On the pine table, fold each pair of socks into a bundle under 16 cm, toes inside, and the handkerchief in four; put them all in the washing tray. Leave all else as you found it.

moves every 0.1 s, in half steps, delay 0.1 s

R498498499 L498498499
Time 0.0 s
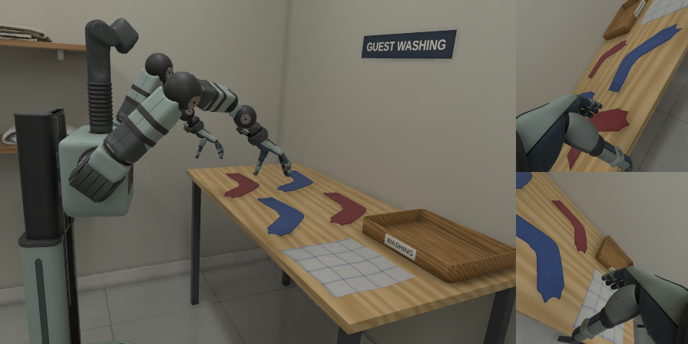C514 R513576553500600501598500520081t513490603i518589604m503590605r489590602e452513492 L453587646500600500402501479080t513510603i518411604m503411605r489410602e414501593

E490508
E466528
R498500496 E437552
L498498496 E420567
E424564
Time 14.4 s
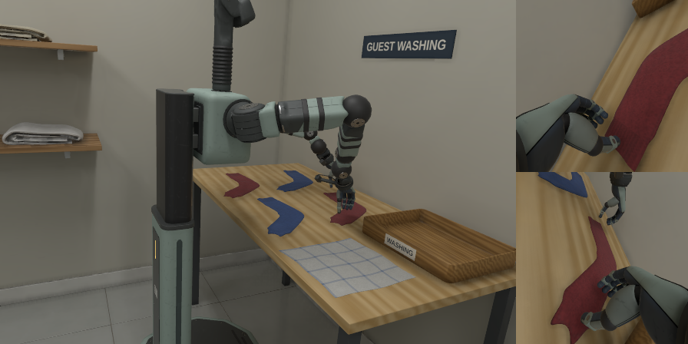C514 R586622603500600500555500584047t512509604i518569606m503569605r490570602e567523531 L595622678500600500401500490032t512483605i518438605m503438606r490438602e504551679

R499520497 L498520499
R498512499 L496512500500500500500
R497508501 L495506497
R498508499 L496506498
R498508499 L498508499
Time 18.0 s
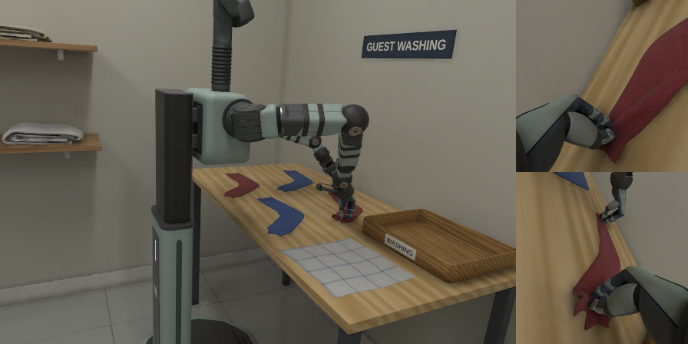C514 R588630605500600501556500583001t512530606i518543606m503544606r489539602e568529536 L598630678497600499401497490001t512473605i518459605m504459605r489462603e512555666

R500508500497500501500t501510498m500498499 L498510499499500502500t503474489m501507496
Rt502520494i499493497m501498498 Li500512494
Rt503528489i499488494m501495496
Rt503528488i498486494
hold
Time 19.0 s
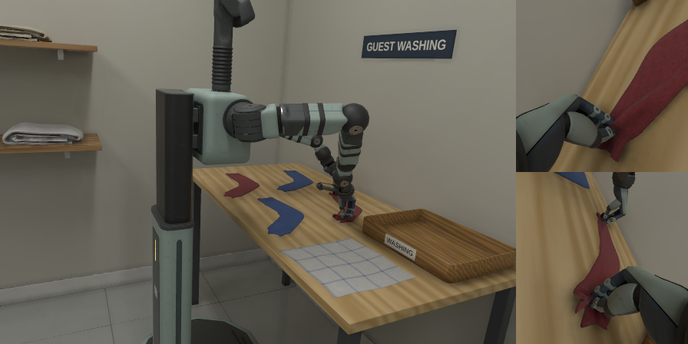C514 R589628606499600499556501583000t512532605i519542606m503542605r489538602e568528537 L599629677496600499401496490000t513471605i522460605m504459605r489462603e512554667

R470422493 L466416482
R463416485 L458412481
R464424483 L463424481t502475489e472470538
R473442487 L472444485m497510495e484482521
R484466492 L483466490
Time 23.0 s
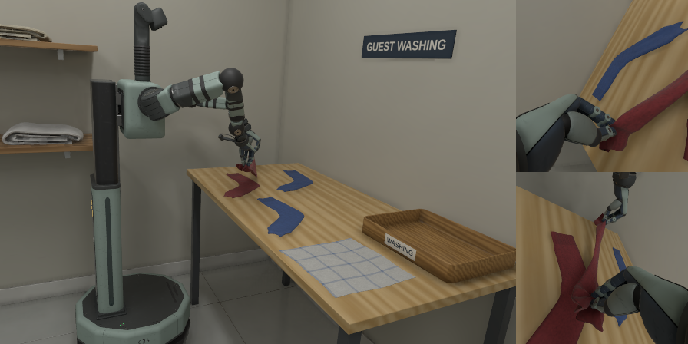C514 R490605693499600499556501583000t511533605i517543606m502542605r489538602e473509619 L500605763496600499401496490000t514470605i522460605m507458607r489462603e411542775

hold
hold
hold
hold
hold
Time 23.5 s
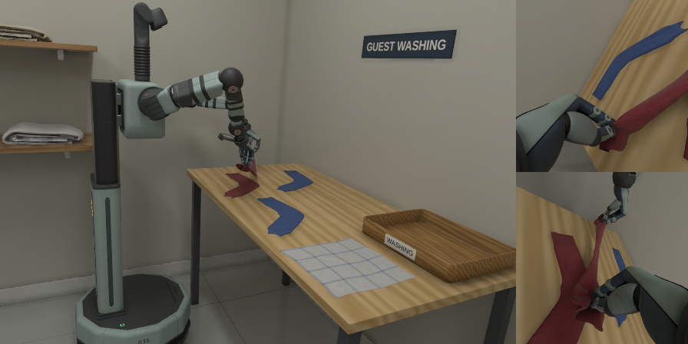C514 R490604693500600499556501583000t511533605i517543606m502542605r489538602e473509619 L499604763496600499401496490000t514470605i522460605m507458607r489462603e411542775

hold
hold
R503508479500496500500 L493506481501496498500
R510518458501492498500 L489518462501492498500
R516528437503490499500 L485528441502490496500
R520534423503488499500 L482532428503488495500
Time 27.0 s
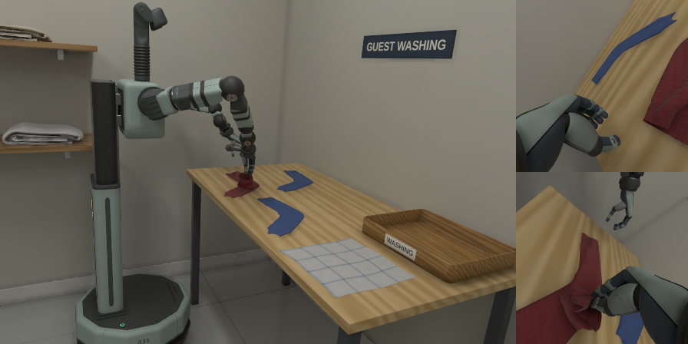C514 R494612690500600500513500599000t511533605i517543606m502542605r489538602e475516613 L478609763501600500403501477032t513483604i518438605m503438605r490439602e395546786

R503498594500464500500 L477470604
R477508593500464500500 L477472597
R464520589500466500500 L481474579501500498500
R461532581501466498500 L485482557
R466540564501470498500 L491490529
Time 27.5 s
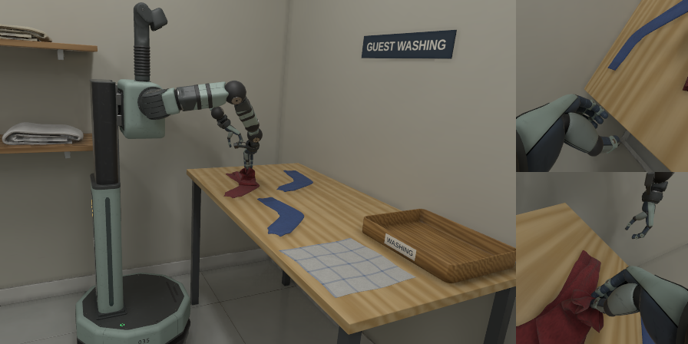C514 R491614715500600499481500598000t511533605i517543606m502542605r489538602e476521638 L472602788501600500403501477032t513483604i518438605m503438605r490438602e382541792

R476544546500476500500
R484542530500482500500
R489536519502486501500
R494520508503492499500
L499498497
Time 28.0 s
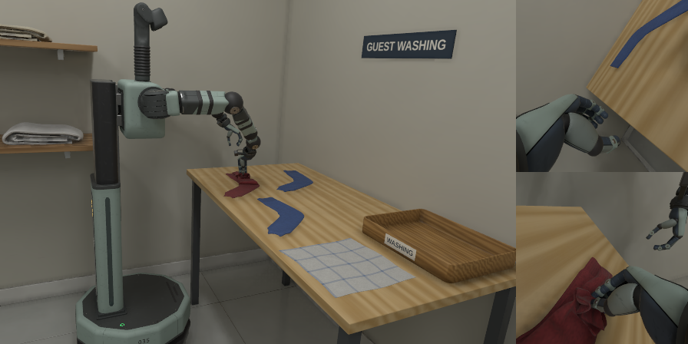C514 R486625726499600500462500593000t511533605i517543606m502543605r489538602e473533653 L472602791501600500403501477032t513483604i518438605m503438605r490438602e380541793

hold
R500498496500500500500
hold
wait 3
L498498495
R500500496 L499498493
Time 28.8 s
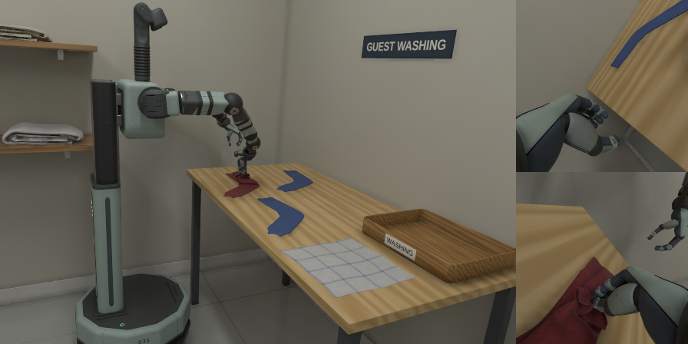C514 R486625726500600500462500592000t511533605i517543606m502543605r489538602e473533653 L472602791501600500403501477032t513483604i518438605m503438605r490438602e380541793

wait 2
R499498497
hold
R499496497t504522490i499487494m501495497r500502500
R499490497500502500500t503506497i500501499m501506500r499513502
R498478495500506500500t502485500i500517501m500520501r498525502
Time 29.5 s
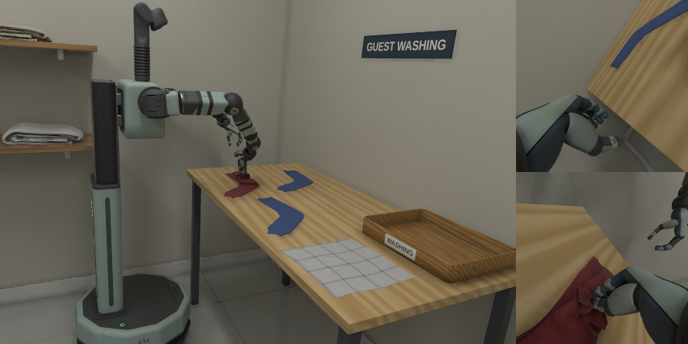C514 R486625726500600500462500593000t511533605i518543606m502543605r489539602e473533653 L472602790501600500403501477032t513483604i518438605m503438605r490438602e380541793

R498458495500514500500t502476500i500523500m501523500r500527500
R499450473500522500500t501475500i499521499m501518500e510458458
R501458435500530500500t500487500i500513499m501510500e517456424
R500474403500536500500m500504500r501503499
R501488393502538501500i500502500
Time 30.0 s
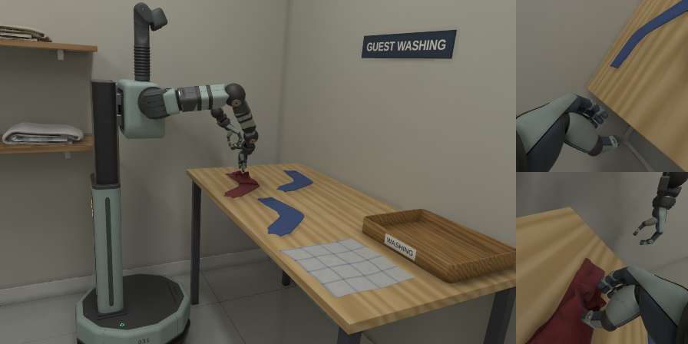C514 R487616717500600500481500598046t513509605i518568605m504568606r489568603e475524643 L472602791501600500403501477032t513483604i518438605m503438605r490438602e380541793

R500496390500536500500
R502498391500536500500
R499500392500536500500
R495506392499536502500
R487512395499536502500e481510403
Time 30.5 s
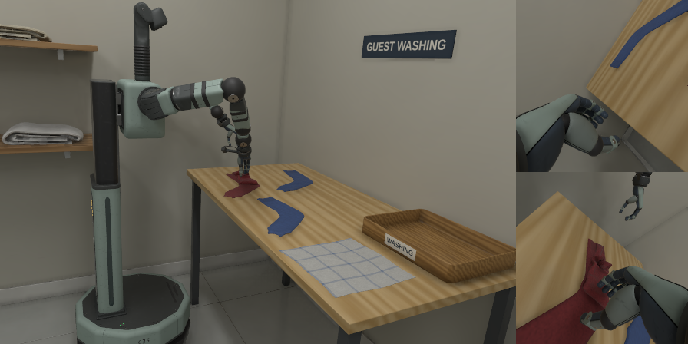C514 R487615688500600500515500599047t513509605i518569605m503569606r490569602e475517616 L472602790501600500403501477032t513483604i518438605m503438605r490438602e380541793

R478522400500536500500
R472526412500532500500
R473524435500526500500
R481518460500516500500
R490508484
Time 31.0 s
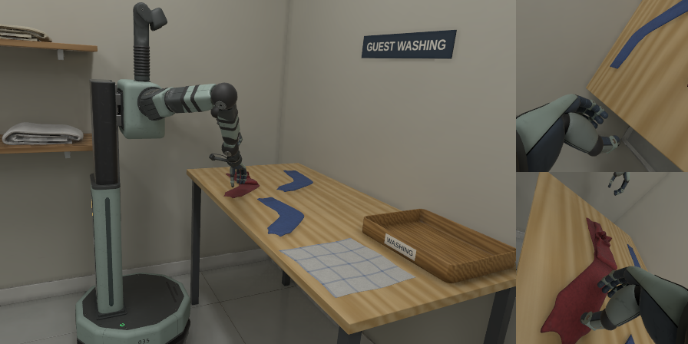C514 R482621665500600501543499590047t513509605i518569605m503569606r490569602e469522593 L472602790501600500403501477032t513483604i518438605m503438605r490438602e380541793

hold
R498498499498500499500
L498498499
R498498499500500500500
R498508499
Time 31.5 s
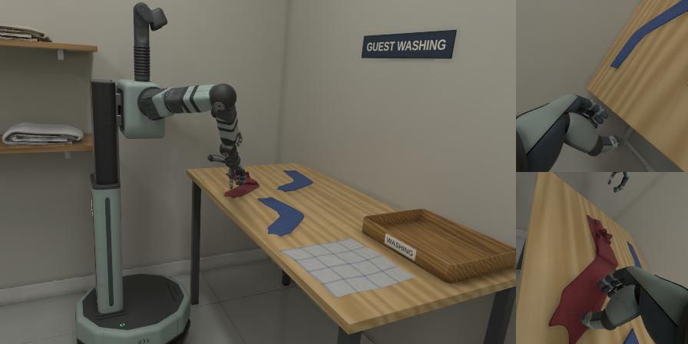C514 R481622664500600500544500590047t513509605i518569605m503569606r490569602e469523591 L472602790501600500403501477032t513483604i518438605m503438605r490438602e380541793

R500528500
R500540500
R500538500
R500528500
R498516499
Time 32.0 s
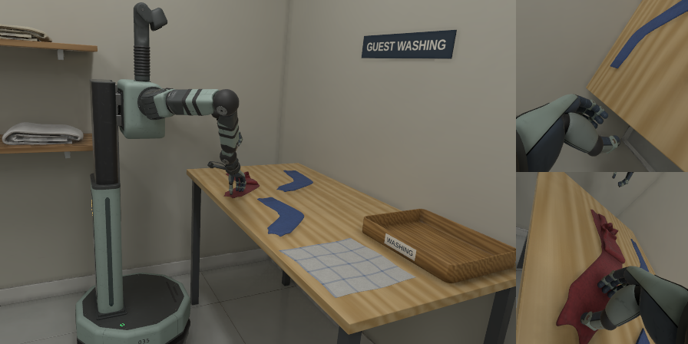C514 R482630664500600500544500590047t513509605i518569605m503569606r490569602e471527594 L472602790501600500403501477032t513483604i518438605m503438605r490438602e380541793

R497510497
hold
R497508497
R497506497m500502500
Rt501501499
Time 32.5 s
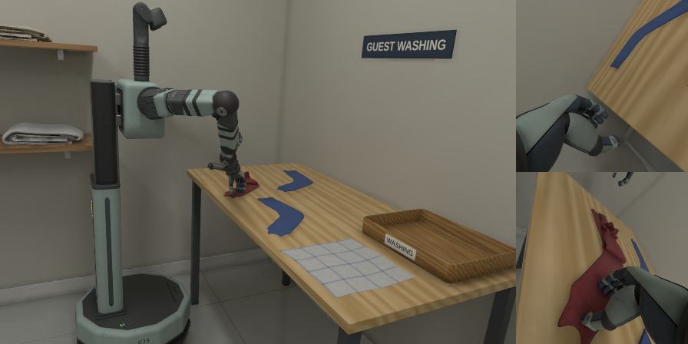C514 R482630665500600501544499590047t512509605i517569605m503568605r490569602e471528595 L472602790501600500403501477032t513483604i518438605m503438605r490438602e381541793

hold
Rt501502500m500502501
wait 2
Rt500504500i500497500m500498501r500497500
R499506497500500500500t500505500i500495500m500496500r500495500
R500506500t500505500m500495500r500495500
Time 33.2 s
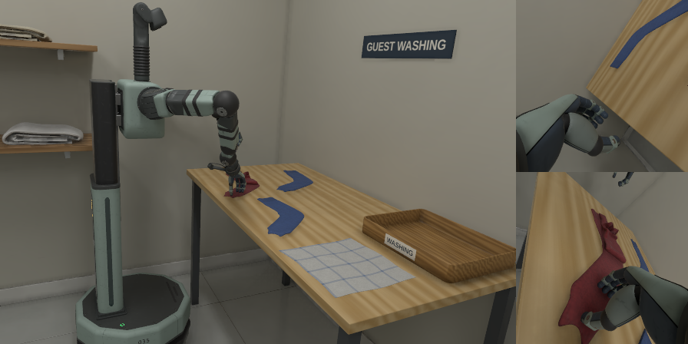C514 R482630665501600501544499590045t513511604i517568605m503568605r490568602e471528595 L472602790501600500403501477032t513483604i518438605m503438605r490438602e381541793

Rt500505500i500495500m500495500r500495500
R499508497i500495500m500495500r500495500
R499508497i500495500m500495500r500495500
R498506499t500505500i500495500m500496500r500495500
R498506499i500495500m500496500r500495500
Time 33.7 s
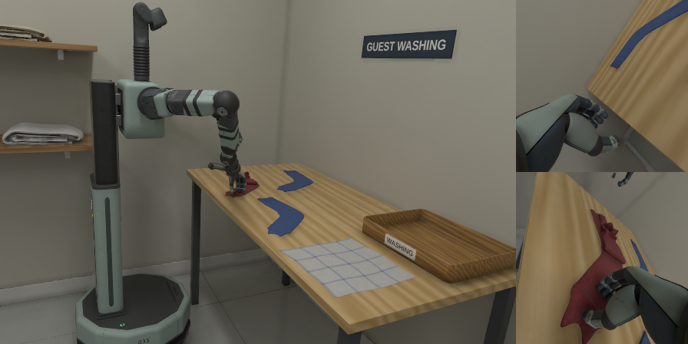C514 R482630665501600501544499590035t512513604i517561605m503561605r490559602e472529595 L472602790501600500403501477032t513483604i518438605m503438605r490438602e381541793

R501508498t500505500i500495500m500496500r500495500
R499508497t500505500i500495500m500496500r500495500
R499508497t500505500i500495500m500496500r500495500
R498506499t500506500i500495500m500496500r500495500
Rt501506500i500494500m500496501r500495500
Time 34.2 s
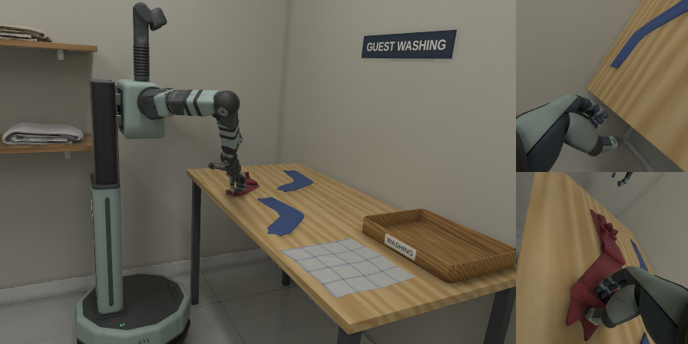C514 R483630666501600501544499590025t512517605i517555605m503555605r490552602e472528596 L472602790501600500403501477032t513483604i518438605m503438605r490438602e381541793

R499508497t501506500i500494500m500496501r500495500
R499508497t501506500i500494500m500495500r500494500
R499508497t500507500i500494500m500495500r500494500
R499508497t500507500i500493500m500495500r500494500
R499508497t500507500i500493499m500495500r500494500
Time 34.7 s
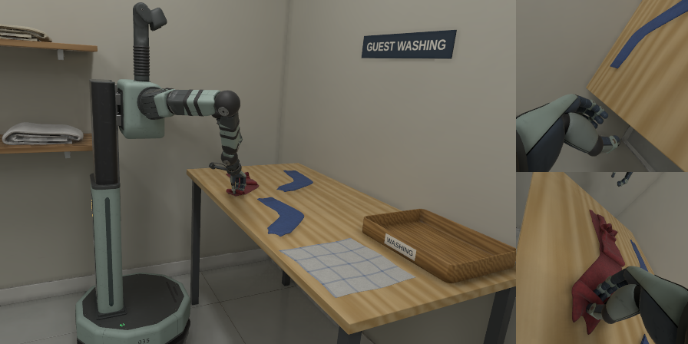C514 R483630667501600501544498590010t512524605i517547606m503548605r490543603e472528597 L472602790501600500403501477032t513483604i518438605m503438605r490438602e381541793

R499508497t500507500i500492498m500495500
R499508497t500507499m500495500
R501506498t500503499m500495500
R500506500t501508498m500499499
Rt502517495i499493497m500497498
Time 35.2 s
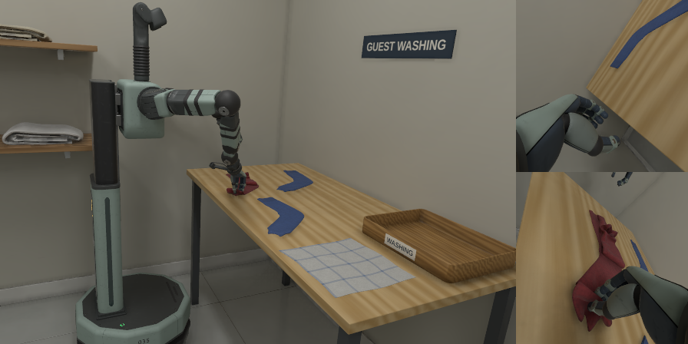C514 R483630668501600501544499590001t512527605i518541605m503541606r490538603e473528598 L472602790501600500403501477032t513483604i518438605m503438605r490438602e381541793

R499506497t503525491i499489495m501495497
Rt503528488i498486493m501494496
hold
hold
R505484509499494502500m500493497
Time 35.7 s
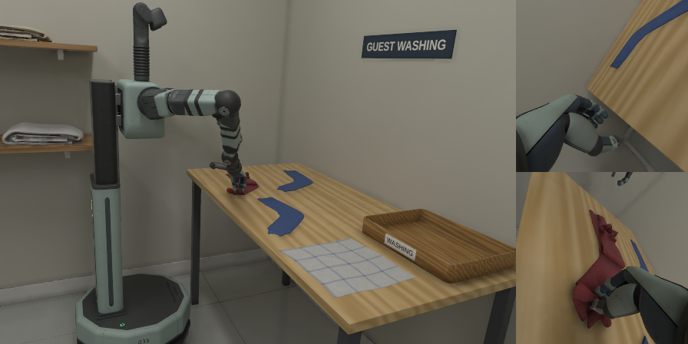C514 R483630668500600501544499590000t512530605i518541605m504542605r490538603e473528598 L472602790501600500403501477032t513483604i518438605m503438605r490438602e381541793

R510468518499486502500
R516456532500480500500t504525489i497486494
R518452541500476500500
R528452559500470500500t504525489i497486493
R537458572500466500500
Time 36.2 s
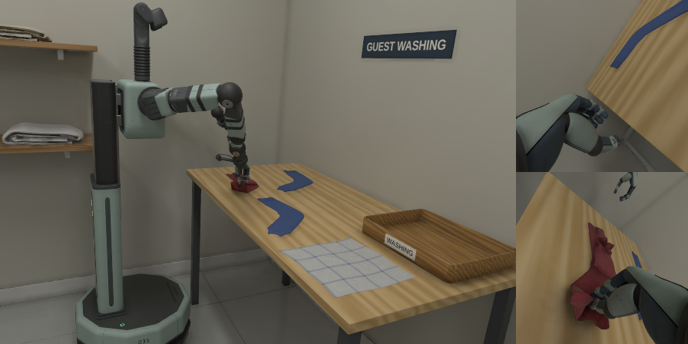C514 R487621676500600500529500596000t511531605i518541605m503542605r490538603e473521602 L472602790501600500403501477032t513483604i518438605m503438605r490438602e380541793

R543468584500464500500
R541476589500464500500m501493496
R522486591501466498500
R498494591501466498500
R478504591500464500500
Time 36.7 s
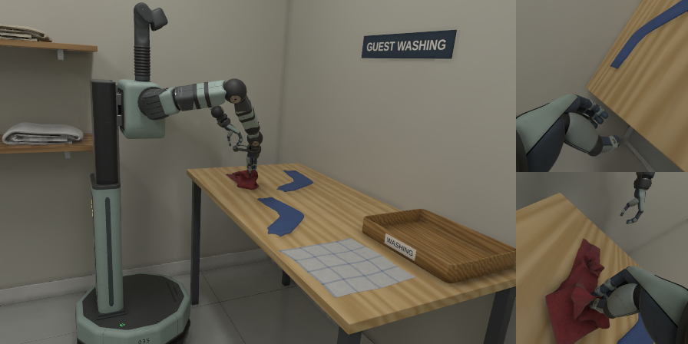C514 R496614700500600500496500600000t511532605i519541605m503542605r490538603e476519624 L472602790501600500403501477032t513483604i518438605m503438605r490438602e380541793

R466514588500466500500
R466526575501470498500
R471534557501472498500
R480536539500478500500
R487532523500484500500
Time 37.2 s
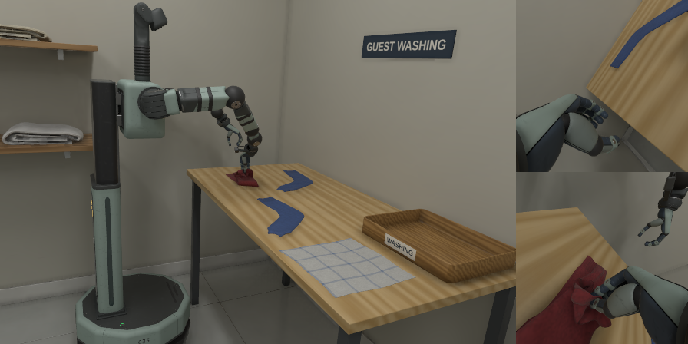C514 R488620720500600499467500594000t511532605i519541605m502542605r490538603e475526646 L472602791501600500403501477032t513483604i518438605m503438605r490438602e380541793

R493520510
hold
hold
hold
R499494497t504523490i498487494m501494497r500501500
R499488497t503510496i499499499m501504500r499510501
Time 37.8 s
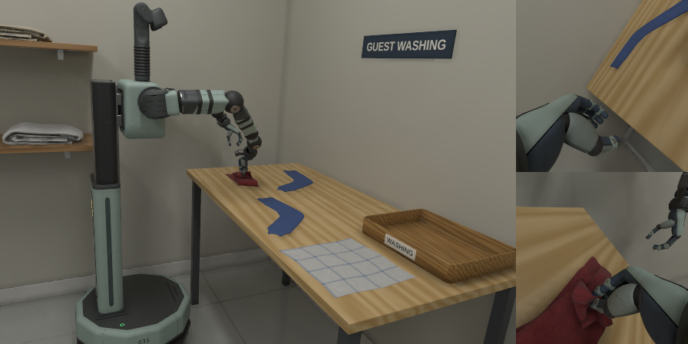C514 R487624723500600499463500593000t511532605i519541605m502542605r490538603e474531651 L472602790501600500403501477032t513483604i518438605m503438605r490438602e380541793

R499474497t502491500i500515501m500515500r499518501
R502464492502502501500t502481500i501522500m501519500r499523501e504482482
R511464467504504502500t502478500i500521499r501515499e510480458
R523472440504506502500t500487500i500512499m501511500r501508498
R531490424504506502500t500496500m500506500r501506499
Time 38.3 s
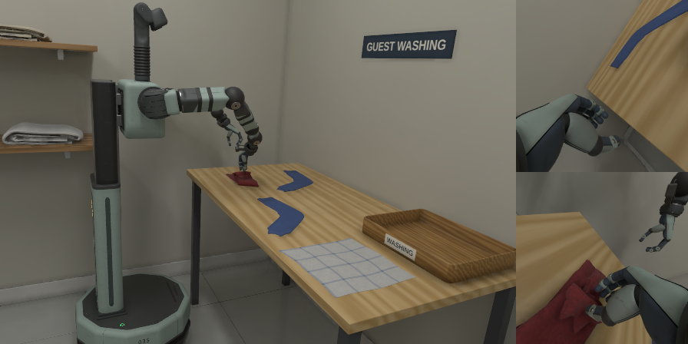C514 R488618720500600501464499593031t512517605i518561606m503560605r489560603e475527646 L472602791501600500403501477032t513483604i518438605m503438605r490438602e380541793

R531506422504506502500
R526512435
R518508456502502501500
R508502477
hold
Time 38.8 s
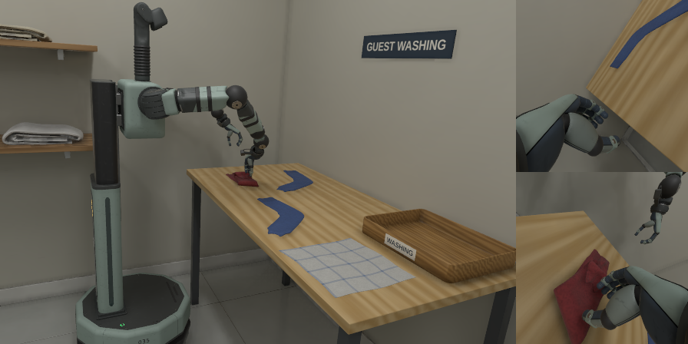C514 R496618703499600503468496595040t513513604i518566605m503566605r490566602e477525632 L472602790501600500403501477032t513483604i518438605m503438605r490438602e380541793

hold
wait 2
R499500497
hold
hold
R496516498
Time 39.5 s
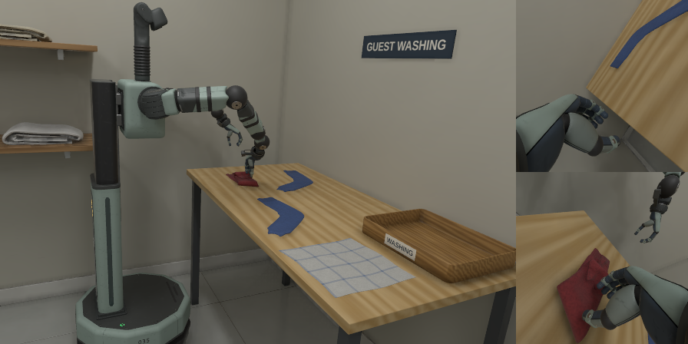C514 R496618703498600503468496595040t513513605i518566605m503566605r490566602e477525632 L472602790501600500403501477032t513483604i518438605m503438605r490438602e380541793

R496542500
R496554500
R496548500
R498532499
R499516497
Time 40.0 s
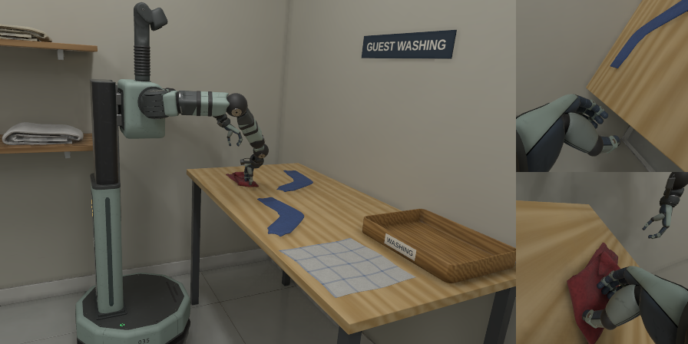C514 R496629703498600503468496595040t513513605i518566605m503566605r490566602e478533635 L472602790501600500403501477032t513483604i518438605m503438605r490438602e380541793

R497512497
R497510497
hold
R500508496
Ri500501501m500501501
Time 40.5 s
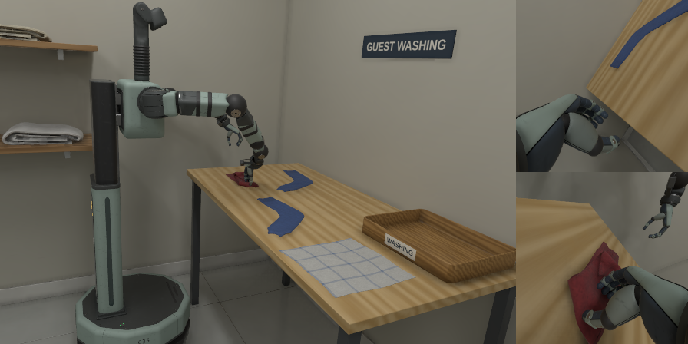C514 R496629703499600504468496595040t513513604i518565605m503565605r490566602e478534635 L472602790501600500403501477032t513483604i518438605m503438605r490438602e380541793

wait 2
R497508497t500503500i500498500m500498500r500497500
R496506498t500505500i500494500m500495500r500495500
Rr500495500
R498506499t500505500i500494500m500495500r500494500
Rt500504500i500493499m500495500r500494500
